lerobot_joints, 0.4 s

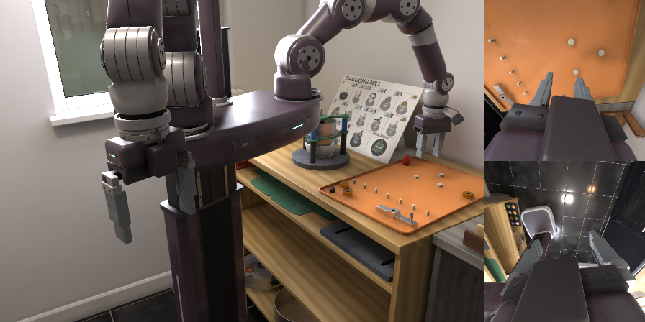R joints 43 -2 33 113 0 36 -43, 274 -389 300, 0 0 -100, 0 -100 0, 94. L joints 63 47 30 74 -1 30 83, 259 583 114, -1 0 -100, 57 82 -1, 44. Torso joints 873. Base. Camera 727 -634 572, -69 63 -36, 69 73 -5
{"right_j1.pos": 43.4, "right_j2.pos": -1.6, "right_j3.pos": 32.8, "right_j4.pos": 113.2, "right_j5.pos": 0.0, "right_j6.pos": 35.7, "right_j7.pos": -43.4, "right_grip.pos": 100, "left_j1.pos": 63.1, "left_j2.pos": 47.1, "left_j3.pos": 29.9, "left_j4.pos": 73.5, "left_j5.pos": -0.7, "left_j6.pos": 29.9, "left_j7.pos": 83.0, "left_grip.pos": 47, "t1.pos": 873.3, "forward.pos": 0.0, "left.pos": 0.0, "turn_left.pos": 0.0}

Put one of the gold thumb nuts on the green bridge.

{"right_j1.pos": 43.4, "right_j2.pos": -1.6, "right_j3.pos": 32.8, "right_j4.pos": 113.2, "right_j5.pos": 0.0, "right_j6.pos": 35.7, "right_j7.pos": -43.4, "right_grip.pos": 100, "left_j1.pos": 53.5, "left_j2.pos": 61.3, "left_j3.pos": 23.6, "left_j4.pos": 59.3, "left_j5.pos": -0.1, "left_j6.pos": 35.9, "left_j7.pos": 116.1, "left_grip.pos": 47, "t1.pos": 873.3, "forward.pos": 0.0, "left.pos": 0.0, "turn_left.pos": 0.0}
